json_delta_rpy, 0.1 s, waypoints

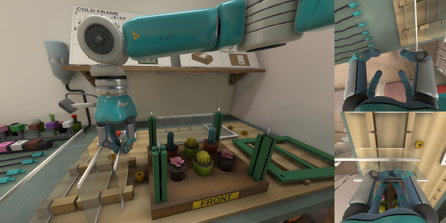R 413 31 950, 0 0 -100, 69 -72 0, 3, tips 0 -8 123, 8 0 123, 0 8 123, -8 0 123. L 338 250 1041, 0 0 -100, 48 -88 0, 61, tips 0 38 123, 37 0 123, 0 -37 123, -37 0 123. Base. Camera 168 -21 1109, 93 -22 -29, -23 -97 0

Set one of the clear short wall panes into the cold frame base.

{"right": {"position": {"x": -0.1, "y": 0.3, "z": 9.6}, "rotation": {"roll": 0.1, "pitch": -0.2, "yaw": -0.7}, "grip": 0.00, "thumb": {"thumb_x": 0.0, "thumb_y": 11.0, "thumb_z": -6.1}, "index": {"index_x": -15.0, "index_y": 0.0, "index_z": -9.0}, "middle": {"middle_x": 0.0, "middle_y": -15.7, "middle_z": -9.9}, "ring": {"ring_x": 15.7, "ring_y": 0.0, "ring_z": -9.8}}, "left": {"position": {"x": -0.2, "y": 0.0, "z": 0.1}, "rotation": {"roll": 0.3, "pitch": -0.2, "yaw": 0.0}, "grip": 0.50, "thumb": {"thumb_x": 0.0, "thumb_y": 0.9, "thumb_z": 0.0}, "index": {"index_x": 1.1, "index_y": 0.0, "index_z": -0.1}, "middle": {"middle_x": 0.0, "middle_y": -1.0, "middle_z": -0.1}, "ring": {"ring_x": -1.0, "ring_y": 0.0, "ring_z": -0.1}}, "base": {"forward": 0.2, "left": 0.0, "turn_left": 0.0}}
